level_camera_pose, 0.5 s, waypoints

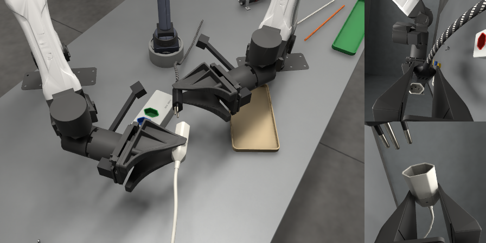R -5 511 336, 95 2 -32, 3 -100 0, 39. L -7 517 473, -85 2 -52, 3 100 0, 34. Camera 683, 0 79 61, 100 0 0
R499628334595502468503400500039 L498629368415502448503600500034

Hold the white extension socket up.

R499626335595500468500400501029 L498628369415500448501600499024
